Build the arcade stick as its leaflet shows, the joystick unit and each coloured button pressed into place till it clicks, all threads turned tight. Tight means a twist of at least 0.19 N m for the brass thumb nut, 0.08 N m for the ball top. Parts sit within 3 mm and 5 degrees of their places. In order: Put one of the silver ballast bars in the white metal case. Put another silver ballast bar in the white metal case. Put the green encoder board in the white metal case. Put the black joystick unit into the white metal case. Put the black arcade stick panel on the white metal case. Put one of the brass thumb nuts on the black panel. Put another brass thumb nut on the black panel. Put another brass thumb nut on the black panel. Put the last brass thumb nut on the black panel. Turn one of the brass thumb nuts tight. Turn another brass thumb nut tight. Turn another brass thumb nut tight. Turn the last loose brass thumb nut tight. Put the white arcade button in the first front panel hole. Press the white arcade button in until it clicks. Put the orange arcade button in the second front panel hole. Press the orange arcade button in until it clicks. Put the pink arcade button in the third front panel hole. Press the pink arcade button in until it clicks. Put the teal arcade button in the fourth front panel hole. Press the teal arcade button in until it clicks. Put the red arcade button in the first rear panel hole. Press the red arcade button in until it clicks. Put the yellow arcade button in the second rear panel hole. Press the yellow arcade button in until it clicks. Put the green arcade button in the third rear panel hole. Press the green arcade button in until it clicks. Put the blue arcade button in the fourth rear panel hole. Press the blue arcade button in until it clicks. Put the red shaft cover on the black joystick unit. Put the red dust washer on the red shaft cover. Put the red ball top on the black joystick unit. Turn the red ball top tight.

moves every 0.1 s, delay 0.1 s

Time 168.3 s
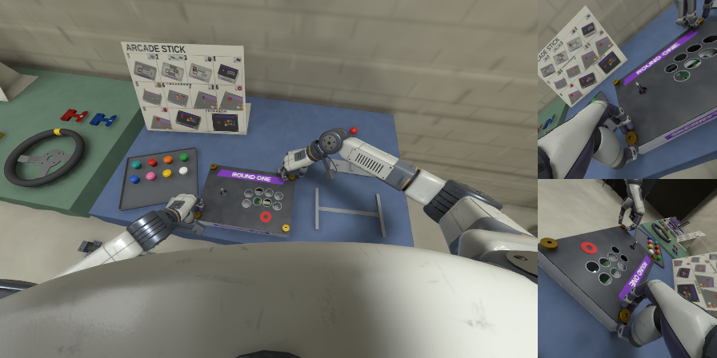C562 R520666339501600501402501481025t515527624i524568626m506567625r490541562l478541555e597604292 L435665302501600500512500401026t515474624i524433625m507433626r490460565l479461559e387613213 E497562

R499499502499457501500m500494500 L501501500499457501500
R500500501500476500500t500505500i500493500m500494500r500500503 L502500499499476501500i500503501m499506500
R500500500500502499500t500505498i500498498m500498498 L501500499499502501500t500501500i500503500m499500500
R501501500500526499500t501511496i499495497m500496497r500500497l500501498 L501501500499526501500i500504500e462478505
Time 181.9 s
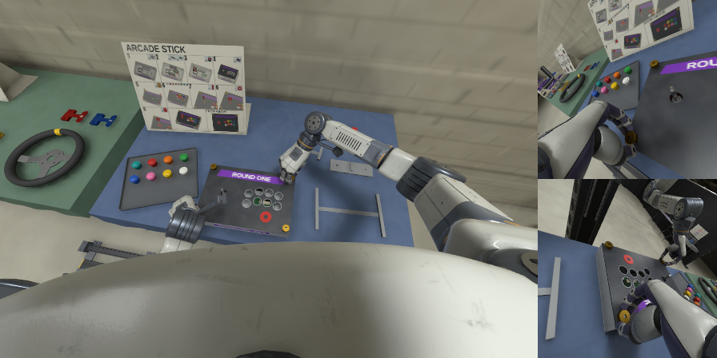C562 R519666339500600500426500433018t515530625i524563626m506563626r491540566l479539559e588602300 L436666301500600500562500421020t515471625i524437626m507436626r490460566l479461559e425628203 E497562

Rt502523491i498490496m499491495r499500497l500500497 Lt503472489i498513495m499512494r500500497l500500497
R500500500500502500500t503529488i498486495m499486494l501500497 L500500500500502500500t503470488i498514495m499514494l501500497
R500500500500514500500t502524491i498487496m499487495r500500497 L499500500501514500500i498514495r500500497l501499497
R500499499500528500500t502518494i499490497m500489496r500500497l501501498 L499500500501528500500r500500497
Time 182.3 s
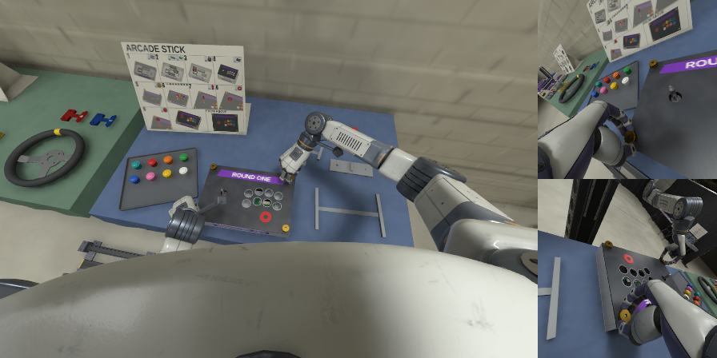C562 R519666339500600500421500438016t515532624i524563625m506564625r490540563l479539557e589603299 L435666301500600500556500417016t515469624i524438625m506437625r490460563l479461556e421627202 E497562

R500499499500536500500m500490496l501500498 L499499500500536500500l500500498
R500500500500535500500t502520493i498490497m500489496r500500497l500500498 L499499500500535500500r500500497l500500498
R500499500500523500500t503523491i498488496m500487495r500501497l500500498 L499500500500523500500
Rt503522492i498489497m500488495l500500498 Lr500499497l500499498
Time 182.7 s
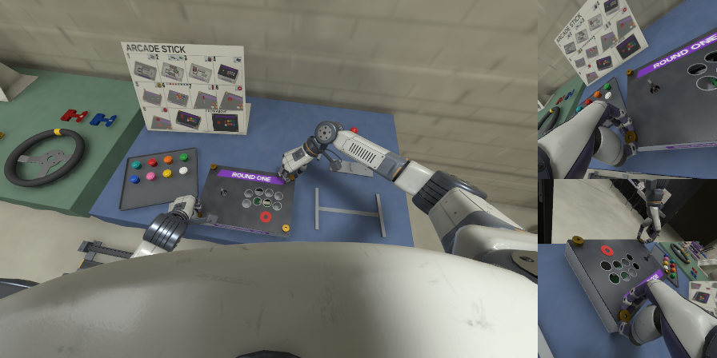C562 R520666339500600500403500477016t514532624i524563625m506564625r490540560l479540554e598605291 L435666301500600500516500401016t516468624i524438625m506438625r490460559l479460554e401619203 E497562

Rt503519493i498491497m499489495r500501497l500501498
Ri498491497
Rt504521492i498490496r500501498l500501499 Lr500499498l500499498
R500500500500513500500t505525490i498488495m500487494l500501499 L499500500500513500500e474487508
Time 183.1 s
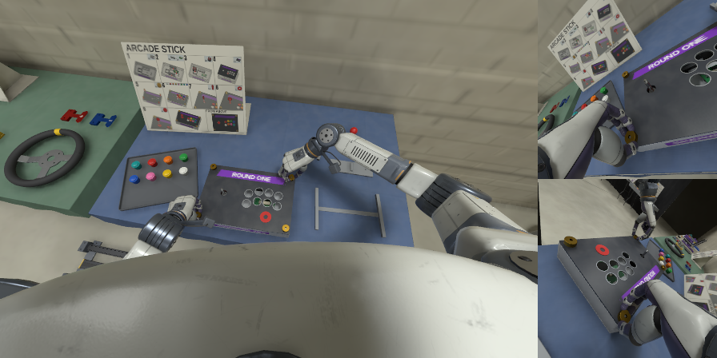C562 R519666339500600500402500478016t514532624i524562625m506564625r490541557l478541552e598605290 L435666301500600500515500401016t517468624i524438625m506438625r490459557l479459552e400618203 E497562

R500500500500534500500t505528489i498486495m500486494r500501499 L500500501500535500500
R500499499500539500500r500501499l500501499e515510471 L499500500500539500500t501472488r499498499
R500499500501524500500 L499499500500523499500
Rm499485493
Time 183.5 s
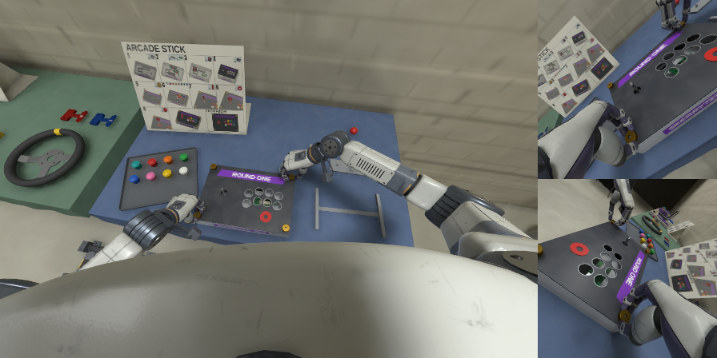C562 R520666339500600500402500518015t513532624i524562625m506564625r490542556l478542551e603608282 L435666301500600500475500403015t517468624i524438625m506438625r490457556l478459551e381606211 E497562

hold
hold
hold
R499500500500522500500t507527488e494521475 L501500500500523500500
R500500499500541500500e489534457 L501500500500542500500
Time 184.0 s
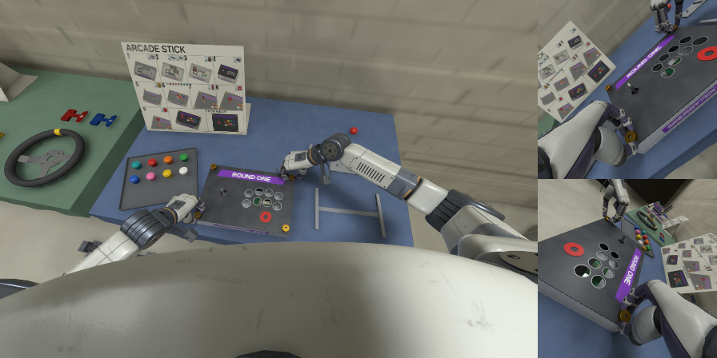C562 R519666339500600500402500521015t513532624i524562625m505564625r490543556l478542551e602610279 L435666301500600500472500404015t516468624i524438625m505438625r490457556l478458551e376602215 E497562

R500499499500536501500 L498499500500535500500
R501499500500517500500
Rt511528489
Lt499472489i497515495
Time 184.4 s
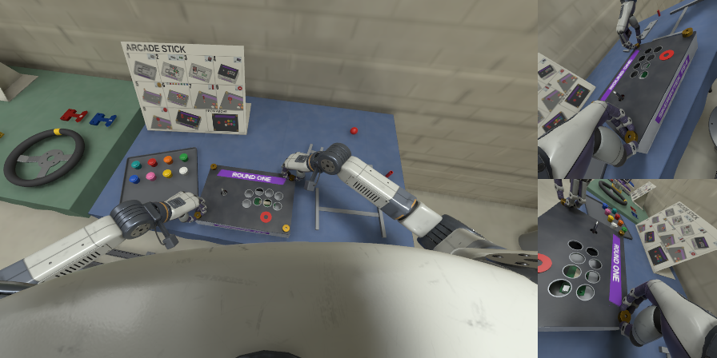C562 R519666338500600500418500557015t511533623i525561625m505564625r490543556l478542551e600617270 L435666301500600500438500422015t517468624i524437625m505438625r490457556l478458551e367591225 E497562

hold
hold
R501499500500504500500 L500500500499516500500
R500499500500508500500 L500500500499531500500
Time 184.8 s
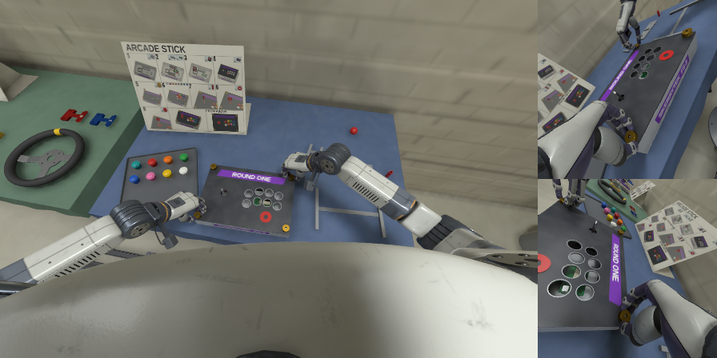C562 R519666338500600500418500557015t512533623i525561625m505564625r490543556l478542551e600617270 L435666301500600500438500422015t517468624i524437625m505438625r490457556l478458551e367591225 E497562

R500500500500511500500t512527489i496486495m500484493 L499500501500536500500
R500499500500513500500 L499500501500524500500
R500499500500513500500
R501500501500509499500 L500500500500502500500t498473488i498516494m500512494
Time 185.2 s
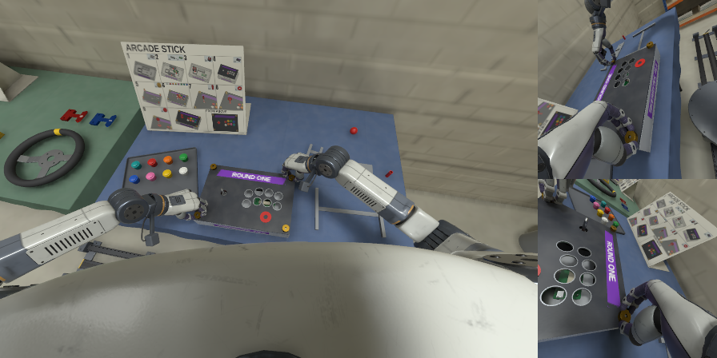C562 R519666338499600500426500567015t517533624i524561625m505564625r490543556l478542551e598619267 L435666301500600500412500452015t517468624i524437625m505438625r490457556l478458551e363585236 E497562

Rt501523490m500483492
Rt493518492i499490496m500485494
R506500500i499490496m500485494 L500500500500500500500
R506500500i499489496 Lt497473489
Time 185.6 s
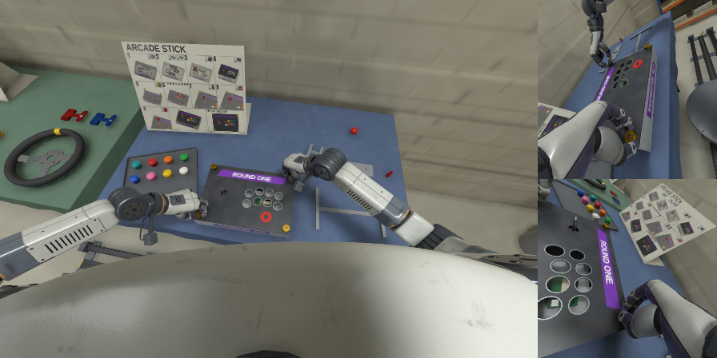C562 R518666338500600500431500572000t527551617i523557624m505562624r490543556l478542551e596621265 L435666301500600500412500453015t517467624i525437626m505438625r490457556l478458551e363585237 E497562

Rt492508496
Rt492509496i498488496m501484493 L500500500500505500500
L501500500500513500500
L501500500500519501500
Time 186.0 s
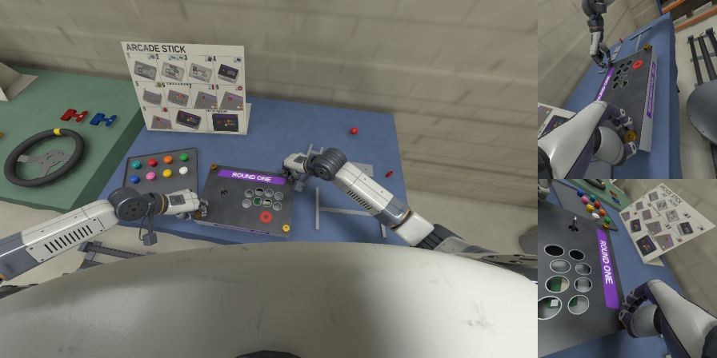C562 R518666338499600500431499573000t527552617i524558625m506562625r490543556l478542551e596621265 L435666301501600500410501457015t517467624i525437625m505438625r490457556l478458551e363585238 E497562

Rt491508496m499484493 L501500500500521501500
Rt491506498i498489496m499485494 L501499500500517500500t496473489
Rt491505498i498490496m499486494 L501499499500509500500
Rt491504499m499487495
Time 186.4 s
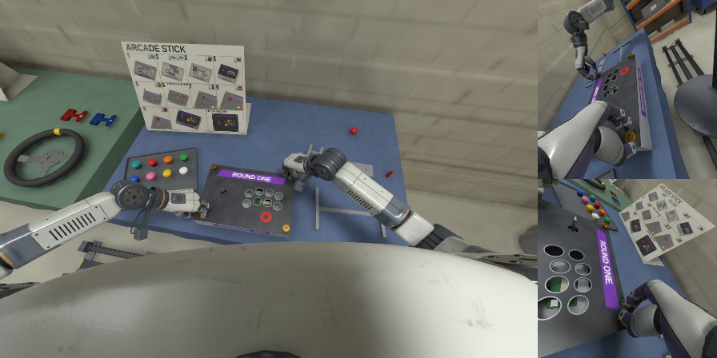C562 R518666338499600500431499573000t527551618i524558625m507562626r490543556l478542551e596621265 L435666301500600500402500480015t517467624i525437625m505438625r490457556l478458551e364587240 E497562

Rt490502500i498491497m499488495
Rt490501500i499492497
Rt490500500i499493497m500489495 L501500499500502500500
Rt490499501m500490496 L501500499500507500500
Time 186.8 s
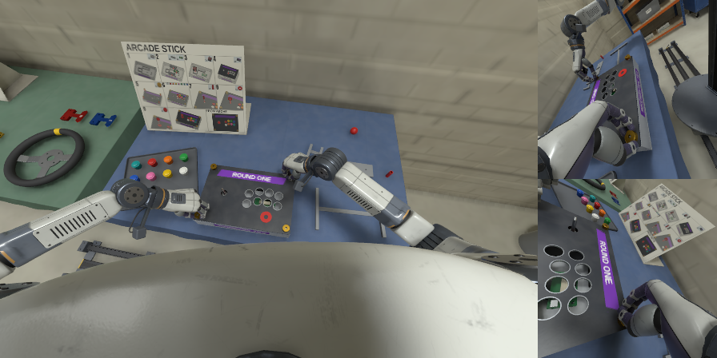C562 R518666338499600500431499573000t527551618i524558625m506562626r490543556l478542551e596621265 L435666301500600500402500481015t517468624i525437625m505438625r490457556l478458551e365587241 E497562

Rt490498501i499493498 L501499499500512500500
Rt490499501 L501499499500515501500
L501500499500515501500t495473489m501512495
Rt490501500i498492497m499488495 L501500499500510500500
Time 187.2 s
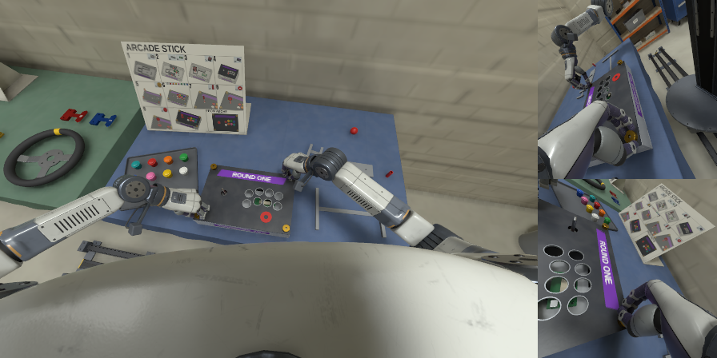C562 R518666338499600500431499573000t527551618i524558625m507562626r490543556l478542551e596621265 L435666301500600500400500496015t517467624i525437625m505438625r490457556l478459551e365588242 E497562

Rt490500501m499489495
Rt490499501
Lt494474488i496517493
Rm500489496
R501500500500500500500
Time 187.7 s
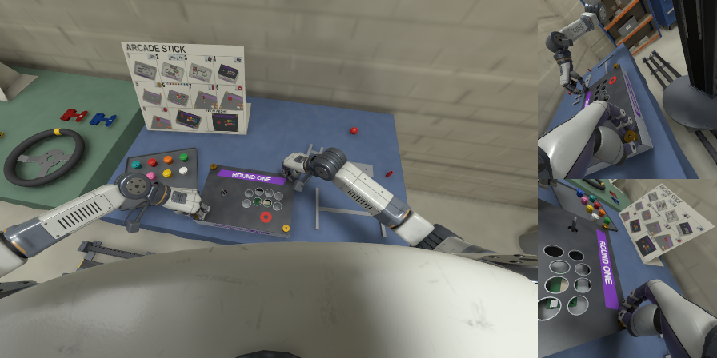C562 R518666338499600500431499573000t527551619i523558625m506562626r490543556l478542551e596621265 L435666301501600501400501501015t517468624i525438625m505438625r490457556l478459551e366589244 E497562

hold
R502500499
hold
R501500500500500500500
hold
R501500499
Rt491501500i500494498
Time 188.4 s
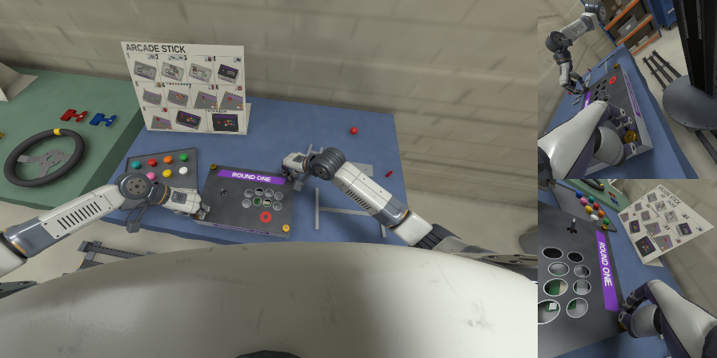C562 R517666339498600501432498573000t526548620i523557625m506559626r490543556l478542551e595621265 L435666301501600501400501501015t516468624i525438625m505438625r490457556l478458551e366589244 E497562

Ri500495498
R501500500500500500500t491500499
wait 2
Ri499496499
Rt493500500 Lt497476491i496515494m501511495
Rt493497501i499499500m500495497r500500501l500499501 Lt497489497i498507498m501505498
Rt491487503i500506501m500502499r500499503l501499503 Lt500501500i501500500m500499500
Rt490479504i501512501m500508499r500498508l500499505 Lt500502500i501498500m500497500
